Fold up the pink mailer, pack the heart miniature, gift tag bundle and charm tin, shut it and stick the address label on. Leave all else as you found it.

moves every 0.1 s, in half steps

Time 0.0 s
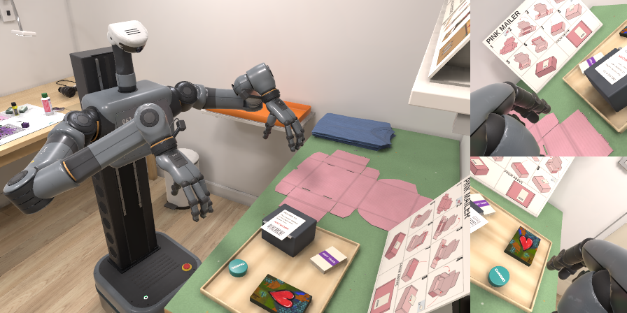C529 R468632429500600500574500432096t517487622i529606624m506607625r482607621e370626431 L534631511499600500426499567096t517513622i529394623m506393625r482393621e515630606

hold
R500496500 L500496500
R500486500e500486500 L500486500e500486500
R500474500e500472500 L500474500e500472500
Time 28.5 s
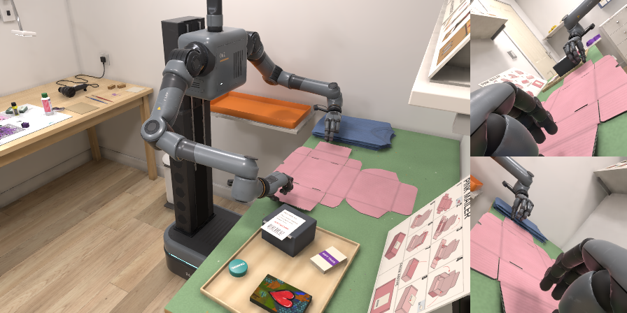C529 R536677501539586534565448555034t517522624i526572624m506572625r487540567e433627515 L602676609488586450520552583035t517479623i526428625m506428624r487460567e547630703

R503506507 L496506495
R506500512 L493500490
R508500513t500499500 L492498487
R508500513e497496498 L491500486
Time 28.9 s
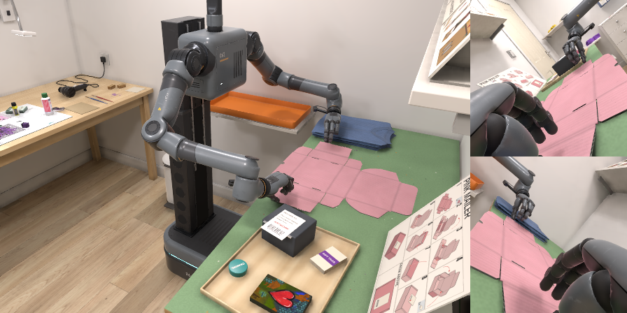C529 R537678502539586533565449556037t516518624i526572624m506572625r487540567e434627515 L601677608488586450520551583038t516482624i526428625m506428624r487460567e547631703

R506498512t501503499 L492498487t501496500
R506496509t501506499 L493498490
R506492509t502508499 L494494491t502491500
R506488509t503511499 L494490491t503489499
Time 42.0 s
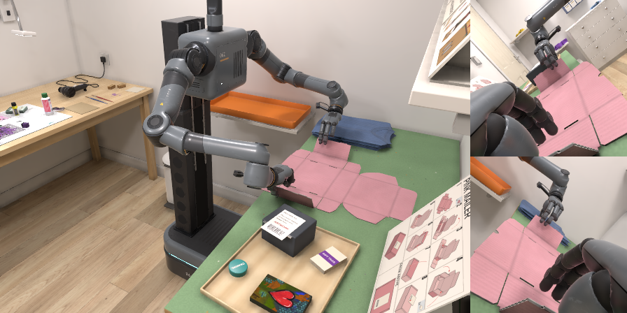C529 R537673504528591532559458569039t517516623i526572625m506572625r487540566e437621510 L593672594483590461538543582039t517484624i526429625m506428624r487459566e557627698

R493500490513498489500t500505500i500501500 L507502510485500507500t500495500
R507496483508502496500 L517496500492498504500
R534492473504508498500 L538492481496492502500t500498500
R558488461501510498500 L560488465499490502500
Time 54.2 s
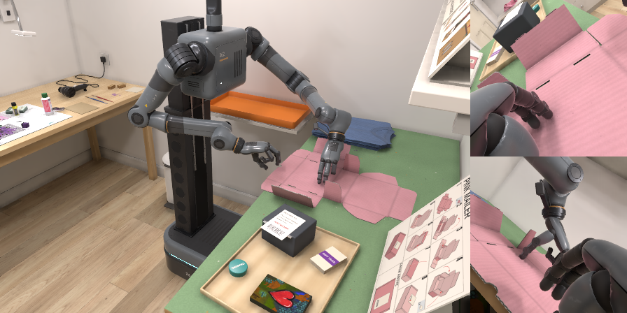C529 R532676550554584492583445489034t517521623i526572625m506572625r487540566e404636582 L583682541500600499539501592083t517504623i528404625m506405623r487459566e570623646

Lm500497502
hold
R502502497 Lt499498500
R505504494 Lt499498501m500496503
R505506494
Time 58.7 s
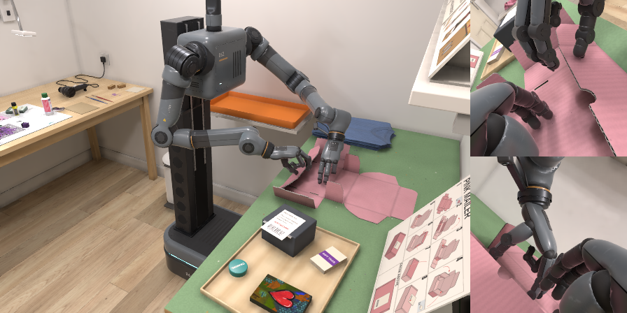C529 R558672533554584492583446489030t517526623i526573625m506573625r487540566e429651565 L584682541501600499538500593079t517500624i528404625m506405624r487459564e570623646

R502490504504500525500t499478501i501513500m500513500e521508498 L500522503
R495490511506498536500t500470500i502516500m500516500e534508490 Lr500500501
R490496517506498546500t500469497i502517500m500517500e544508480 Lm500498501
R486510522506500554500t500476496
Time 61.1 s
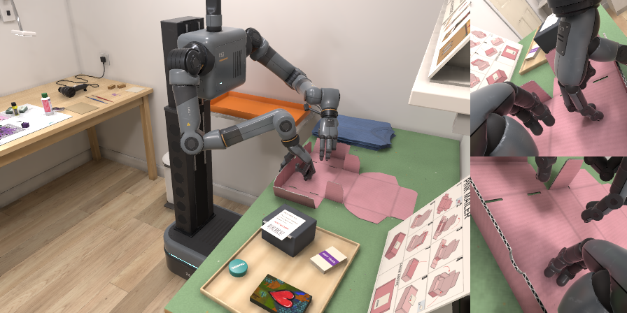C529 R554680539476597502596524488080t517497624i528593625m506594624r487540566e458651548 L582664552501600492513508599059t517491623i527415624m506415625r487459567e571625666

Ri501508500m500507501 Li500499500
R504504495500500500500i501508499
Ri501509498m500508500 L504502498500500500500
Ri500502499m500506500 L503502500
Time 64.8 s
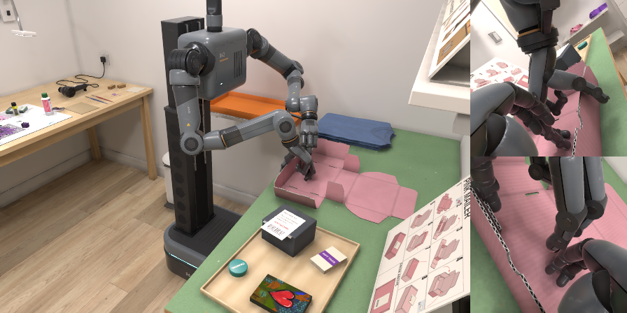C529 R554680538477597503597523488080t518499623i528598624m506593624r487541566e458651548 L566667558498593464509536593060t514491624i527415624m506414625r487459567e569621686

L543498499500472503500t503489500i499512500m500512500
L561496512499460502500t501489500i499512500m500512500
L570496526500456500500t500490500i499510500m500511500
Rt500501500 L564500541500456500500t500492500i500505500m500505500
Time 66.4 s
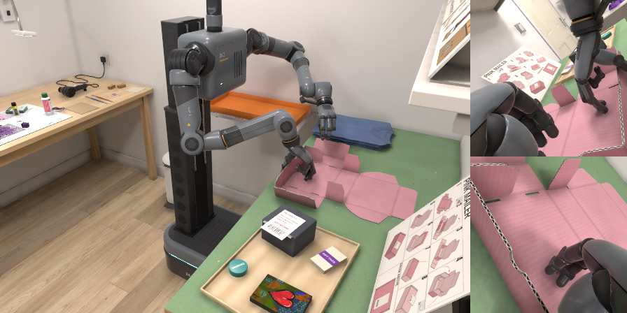C529 R555680538476597503596524489077t517501624i528597624m506593624r487541566e458651548 L587657576499592462502538592024t517474624i525433625m506433625r487460567e572598701

L522502518500518500500
L522506521499518502500
L519508521498520503500
L518510523498520503500
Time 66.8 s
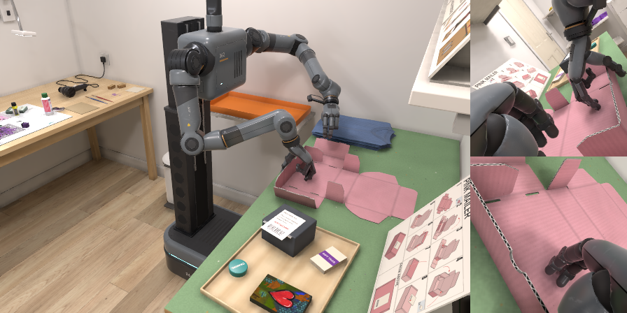C529 R555680538476597503596524489077t517501624i528597624m506593624r487541566e458651548 L591658581494592461515540590024t517474624i525433625m506433625r487460567e574593700

L520510524499518502500
L521510525499518502500
L535518540496528502500
L553528560495542504500
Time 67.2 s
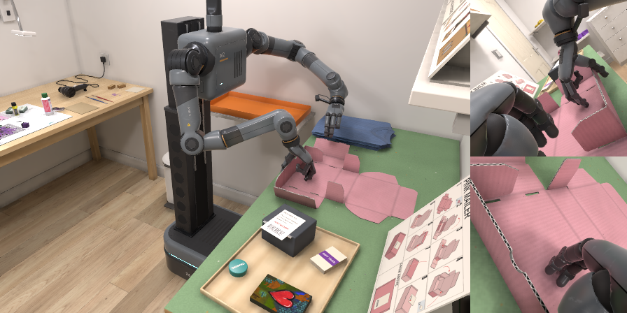C529 R554680538476597503596524489077t517501624i528597624m506593624r487541566e458651548 L596660588487591460529542586024t517474624i525433625m506433625r487460567e572600700

L542542548495538504500
L518558516496522502500
L500560493
L493548483502502501500
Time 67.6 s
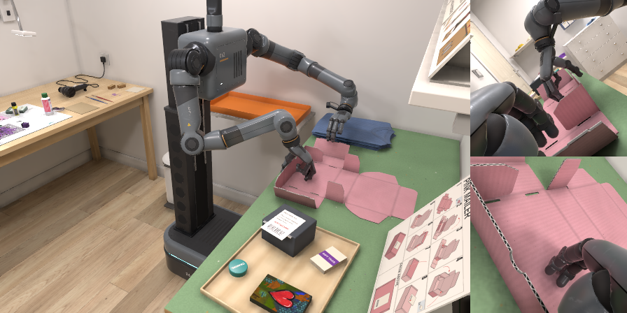C529 R555680538476597503596524489077t517501624i528597624m506593624r487541566e458651548 L601670593478589459544546577024t517474624i525433625m506433625r487460567e572610693

L495530486
L500514493
hold
hold
hold
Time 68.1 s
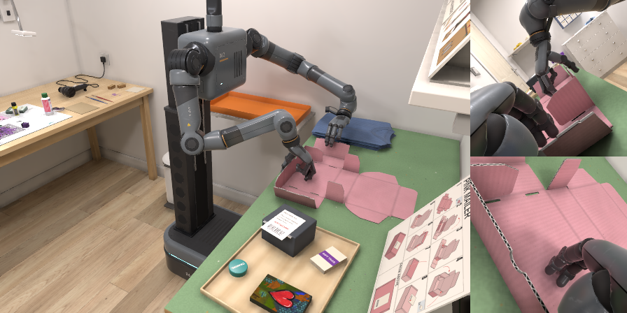C529 R555680538476597503596524489077t517501624i528597624m506593624r487541566e458651548 L600674592478589460544546577024t517474624i525433625m506433625r487460567e572612691

hold
L502502497
L504504495
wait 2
L504502498
hold
Lt500497500i500503500m500502500
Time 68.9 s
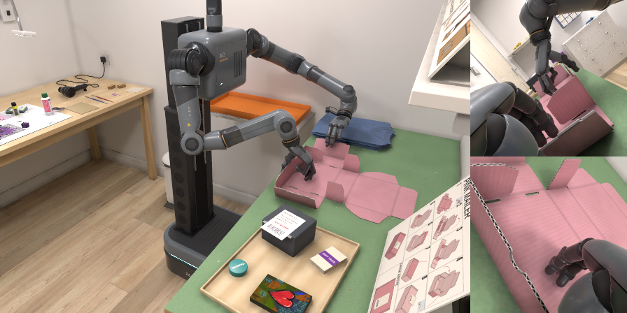C529 R555680538476597503596524489077t517501624i528597624m506593624r487541566e458651548 L600674591478589460544546577024t517474624i525433625m506433625r487460567e572612690

Lt500495500i499505500m500505500
Lt500495500i499506500
Lt500495500i499506500m500505500
Lt500495500i499506500m500505500
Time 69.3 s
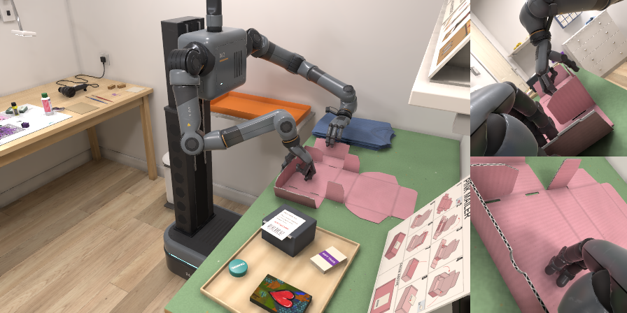C529 R555680538476597503596524489077t517501624i528597624m506593624r487541566e458651548 L600674591478589460544546577014t517468624i525439625m506438625r487460567e572612690

Lt500495500i499506500m500505500
Lt500495500i499506500m500505500
Lt500495500i499506500m500505500
Lt500495500m500505500
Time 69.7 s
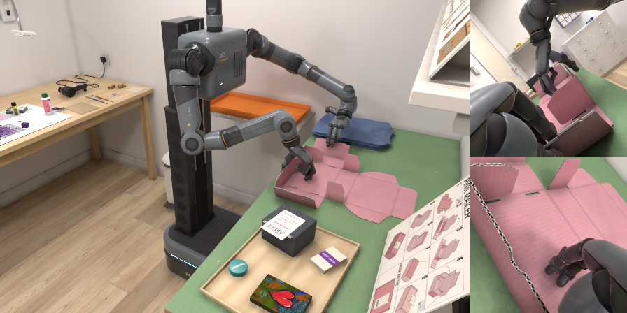C529 R555680538476597503596524489077t517501624i528597624m506593624r487541566e458651548 L600674591478589460544546577002t517463624i524445625m506444625r487460567e572612690

Lt500496499i500504499m500502499
Lt502483493i499510496m500507496r500500498
Lt504471485i499516492m500512492r500500497
L501502496t505467483i499518491m500514492
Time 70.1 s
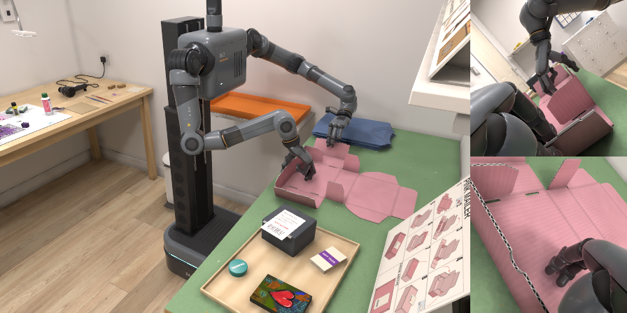C529 R555680538476597503596524489077t517501624i528597624m506593624r487541566e458651548 L600674591478589460544546577000t517461623i524447625m506446624r487460565e572612690

L497488490507500497500t505467483i498519491m500515492r500500497
L492472480515500493500t505468484r500500497
L485458469521500488500m500514492r500500497
L483452463526500484500r500500497
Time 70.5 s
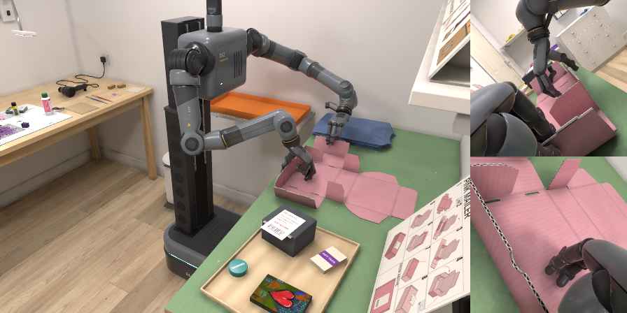C529 R555680538476597503596524489077t517501624i528597624m506593624r487541566e458651548 L598669588482593469546536581000t516460623i524447625m506447624r487460562e574607691

L478450455529500484500e530442482
L473452448532500483500r500500497
L471460442532500483500
L465468435532500483500
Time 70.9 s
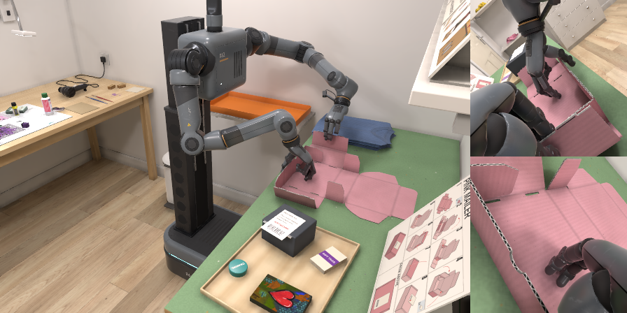C529 R555680538476597503596524489077t517501624i528597624m506593624r487541566e458651548 L593659579495599491549510586000t516460623i524447625m506446624r487460559e581596684

L464478434529498484500t506469484m500515491r500499498
L464488434525498486500
L466500441520500490500
L470508449516500492500i498520490r500498499
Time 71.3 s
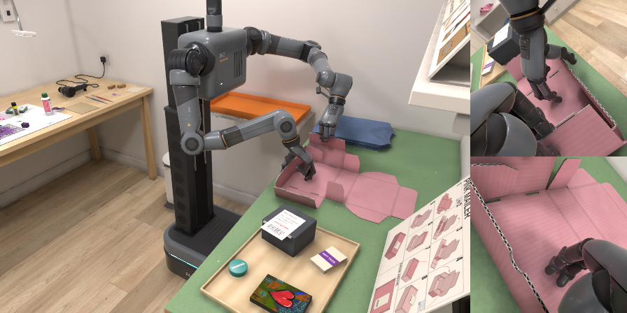C529 R555680538476597503596524489077t517501624i528597624m506593624r487541566e458651548 L586656567507599511549487586000t516460623i524447625m506446624r487459557e585593669

L480510466511500495500
hold
hold
hold
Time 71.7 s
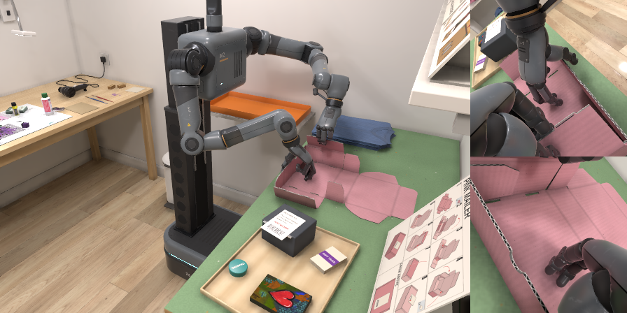C529 R555680538476597503596524489077t517501624i528597624m506593624r487541566e458651548 L583656563510598516548481586000t516459623i524447625m506446624r486457556e585593663

L500508500496502505500t505475489i499517493m500513493
Rt500499500i500497501m500501500 L502506501495502506500t502490497i499506498m500505498
Rt500496500i500499501m500504500r500500501 L502500504493500507500t500501500i500499500m500499500
Rt500494500i500501501m500506500 L504492508491500506500t500501500e499494522
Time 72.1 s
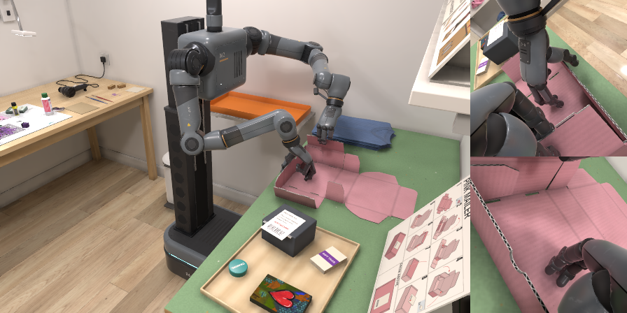C529 R555680538476597503596524489079t517500624i528597624m506593624r487541566e458651548 L584655564508599513549485586000t516461623i524445626m506445625r486457556e585594665

Rt500495500i500502501 L504476505491500506500t500501499i500499499m500498499
Rt500496500m500506501 L503462500491500506500t501501499i500498499m500498499
Rm500506501 L501456496494500505500t500504500i501494500m500495500r500501501
L502460494496500505500t501511500i501488500m500490500r500501505
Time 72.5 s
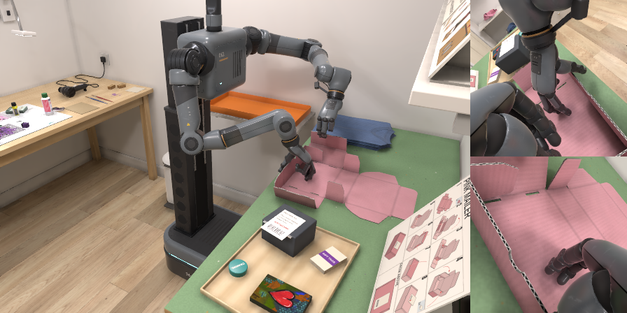C529 R554679538476597503596524489088t517493624i528598625m506596624r487541567e458651548 L583648564505600507549492587005t516463623i524443625m506442624r486457556e585591668

Rm500506501 L503470490t500515501i501485500m500486500r500503506
R494524501t500501500 L498484489500496503500t501518501i502483500m500483500r500502507
R494496501t500502500i500501499m500507500 L486506492506470502500t500519500i502483500m500482500r500501505
R492464501502500511500i500501499 L470526498513440502500t500519500i502483500m500482500r500500504
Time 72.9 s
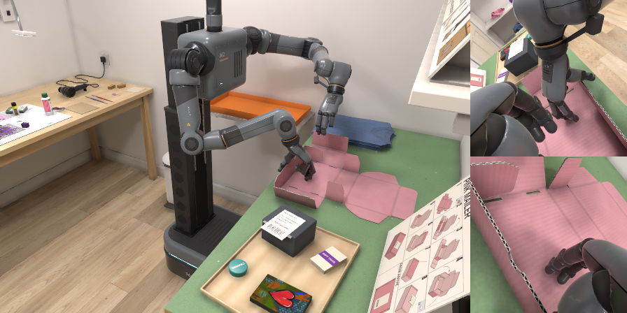C529 R553679538474597503596526489089t517494624i528599625m506599625r487541567e458651548 L581644563503600508541491591043t517483624i526423625m506423624r487460564e586589669

R486434495500504500500m500505500 L457536501516422502500t500519500i502483500m500482500r500500503e495524506
R478418486496506485500i500500501m500498500 L452536505517414500500t500515500i501486500m500486500e492542497
R457438461492514460500i500499500m500496500 L448544507517408500500
R436462431486524433500i500499500 L449552502517406500500
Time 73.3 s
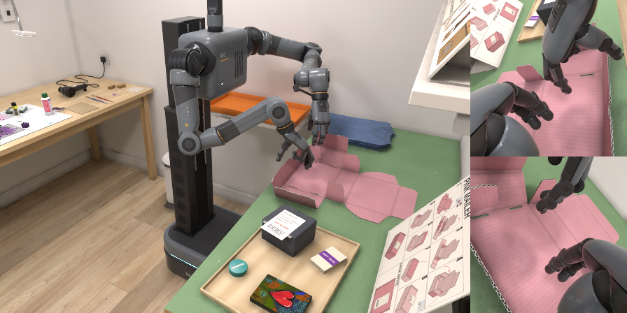C529 R549664534488599501598512483089t517495623i528599625m506601625r487541567e452651549 L572652564493598520480479596081t516502624i528405625m506404625r487460567e584596668

R429480424486526428500 L461568499513428499500
R436486434485524435500m500499500 L480582498508458499500
R461492459488516459500 L497592500504482501500
R486498485495506484500 L506592502
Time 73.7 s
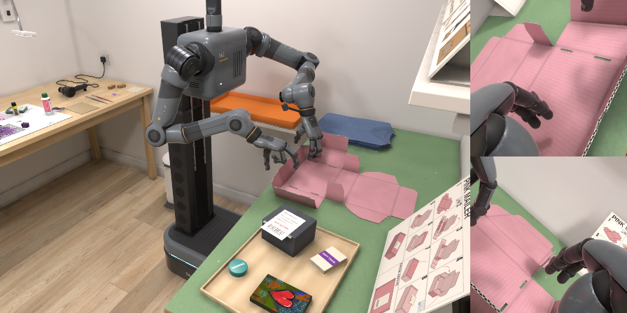C529 R537661521531595489589467469088t517494623i528599625m506599624r487541567e423649564 L566668564485596523447472580083t516503624i528404625m506403624r487460567e581607662

L508578499e489528495
L508556496
L505530496t500499500
L499516502
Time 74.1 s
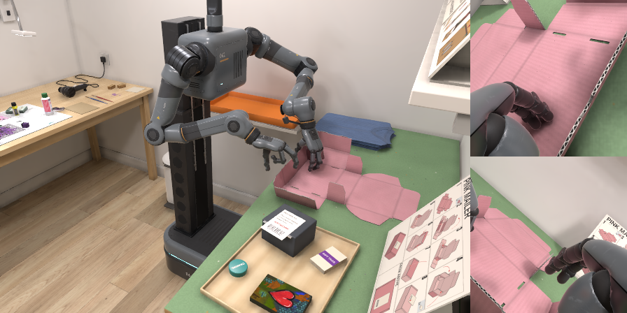C529 R537661521532594489589466469088t517494623i528599625m506599624r487541567e422648565 L568679563485596522447474581082t517504623i528407625m506405624r487460567e580611662

Lt500498500i500497499
L500516503i500496499
R502504497t500502500i500497500m500498500
R502526497t500508500i499492500m500493500 Lt500498501i501495500m500497501
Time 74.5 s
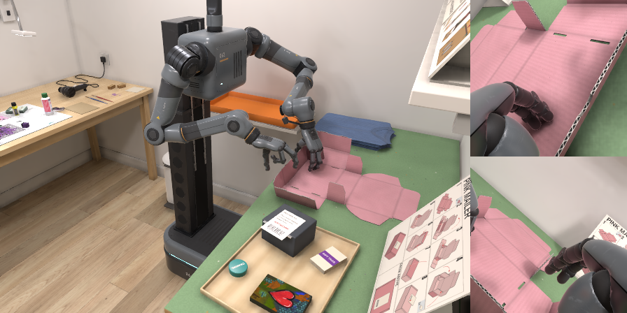C529 R537661521532594489589466469087t517495623i528598625m506599624r487541567e422649565 L568679563486597521447475581081t517503623i528407625m506405624r487460567e579611662

R502554497t500513500i499488500m500488500 L500518503i501494500
R509554487t500503500i500498500m500498500 L500518503i501494499m500496501
R522534474t500513501i499493501m500493500r500500498 Li501493499
R533514472500490500500t500503500i500497500m500497500r500499500 Li501493498
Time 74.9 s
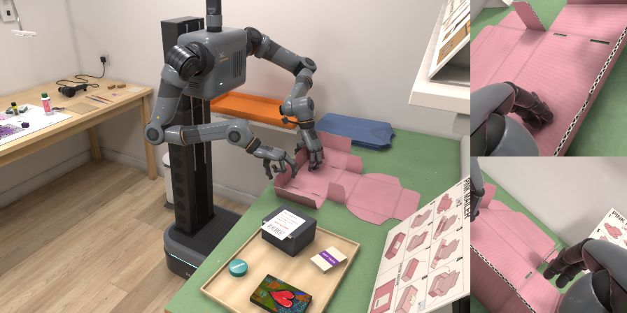C529 R539670518532594488589466469070t517504624i528590625m506591625r487541566e423649565 L568679563486597520447476581081t517503624i528406625m506405624r487460567e579612662

R541502478500478500500t500508500 Li501493498
R549496486500468500500t501518498i499491500m500491499r500500498 Li501492498m500495500
R557492497500464500500t501526496i499488499m500488498r500500497 Lm500494501
R561492512501460498500t500496500i500501500m500501500r500500501 Lt500501500
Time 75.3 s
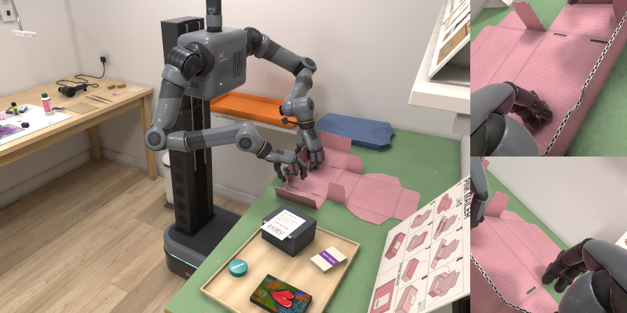C529 R549669516534594495593466488043t517520623i526579625m506580624r487540564e427647546 L568679563486597520447476581080t517502624i528404624m506406624r487460567e579612662

R560494526503458500500t499485500m500505501e542478424
R551498542502458501500t499478500m500507501e542480439 Lm500493500
R542500555502460501500t500487499
R527502564503460500500t501493500i500501500 Lm500492500
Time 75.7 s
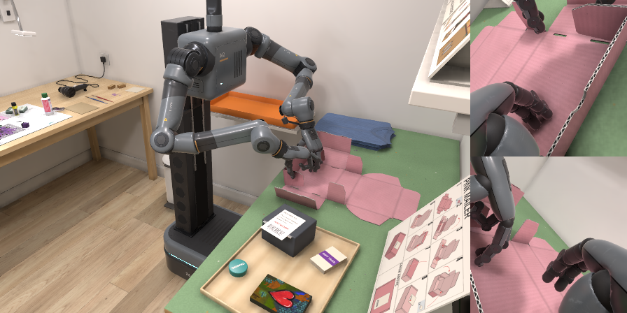C529 R560668525533594506592466517065t515503623i527585625m506586624r487540567e436642531 L568679563486597520447476581082t517503624i528403624m506405624r487460567e579612662

R514506567503458500500 Lm500492501
R497508565501460498500t502501500 Li500495500m500491501
R488508558501464498500t502503500
R485506541502474501500t502505501 Li500496500
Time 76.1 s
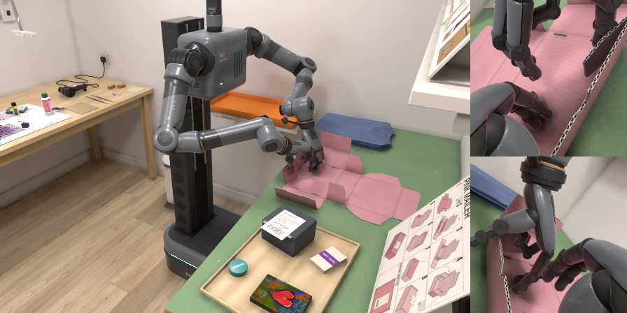C529 R560669540531594516583465544068t516501623i527585625m506586624r487540567e439638525 L568679563486597520447476581083t517503624i528403625m506405625r487460567e579612662

R491504523502484501500t502505501 Lt500502500i501495499m500494501
R496506509t503505501 Lt500497500i500500499m500501500r500500499
Rt504506501 Lt500491501i500503500m500504500r500500497
Rt505506500 Lt500484502i500506501m500507500
